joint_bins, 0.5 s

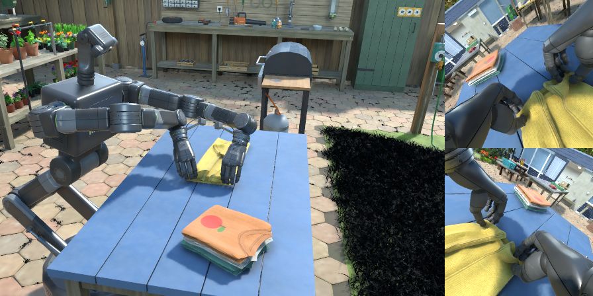R joints 112 1 -109 95 -109 100 -28, 511 13 18, 19 6 -98, 57 -82 6, 11, tips 16 34 124, 21 59 126, 4 60 125, -12 58 122, -28 59 110. L joints 92 9 -73 36 110 -79 -64, 641 31 18, -8 -4 -100, -3 100 -4, 10, tips 15 -33 124, 21 -58 126, 4 -58 125, -13 -60 121, -27 -59 109. Torso joints 172. Base. Camera 1068 -1118 708, -33 85 -42, 93 37 2

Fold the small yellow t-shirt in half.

128 127 128 128 128 128 130 0 128 133 128 128 122 128 128 125 128 128 121 128 127 122 128 128 130 128 129 128 127 128 0 128 124 128 128 134 127 128 133 128 128 134 128 128 134 128 128 128 128 128
